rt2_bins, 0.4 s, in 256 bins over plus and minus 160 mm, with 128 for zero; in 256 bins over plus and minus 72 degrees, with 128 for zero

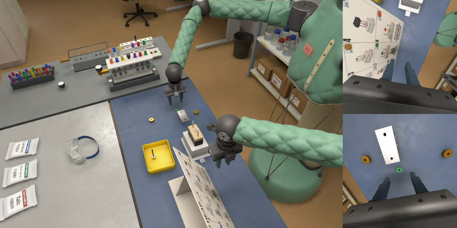R 790 -195 877, 0 0 -100, 100 8 0, 54. L 749 348 1041, 0 0 -100, -100 -7 0, 29. Camera 1017 800 1863, -13 -67 -73, -96 26 -6

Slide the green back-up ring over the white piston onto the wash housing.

0 128 128 121 128 128 128 129 127 128 128 128 128 128 189
